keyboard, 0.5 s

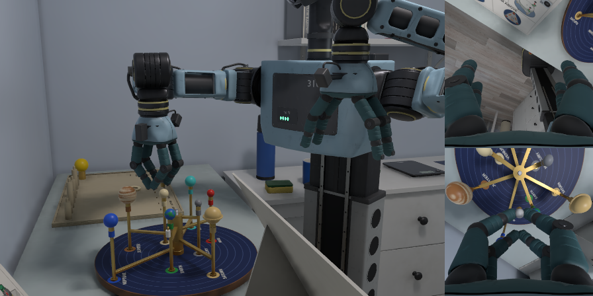R -133 243 832, 1 100 2, 90 0 -44, 6, tips 18 -10 131, 19 12 131, -19 5 130, -19 -6 130. L 205 142 697, 0 100 0, -70 0 71, 112, tips 19 66 131, 19 -66 131, -19 -66 131, -19 66 131. Base. Camera 448, 0 21 98, 100 0 0

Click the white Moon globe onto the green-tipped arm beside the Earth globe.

R> d16 f43 s45 q14 x6 L> d1
